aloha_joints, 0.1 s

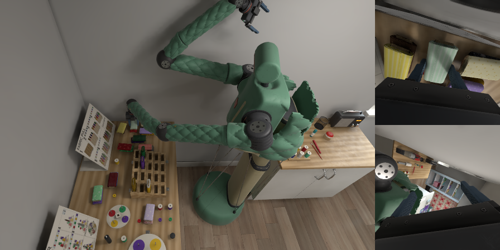R joints 95 -5 2 133 10 75 54, 114 -293 965, -82 -22 -52, -30 -60 74, 110. L joints 67 -8 -96 42 72 -78 -24, 871 -210 41, -2 12 -99, -98 -19 0, 55. Torso joints 902. Base. Camera 485 950 1462, -3 -65 -76, -99 -7 10
[1.168, -0.147, -1.667, 0.733, 1.254, -1.359, -0.427, 0.50, 1.650, -0.081, 0.042, 2.317, 0.182, 1.309, 0.934, 1.00, 0.902, 0.000, 0.000, 0.000]

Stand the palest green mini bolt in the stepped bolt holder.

[1.190, -0.072, -1.659, 0.897, 1.247, -1.400, -0.348, 0.41, 1.651, -0.082, 0.040, 2.317, 0.180, 1.308, 0.933, 1.00, 0.902, 0.000, 0.000, 0.000]
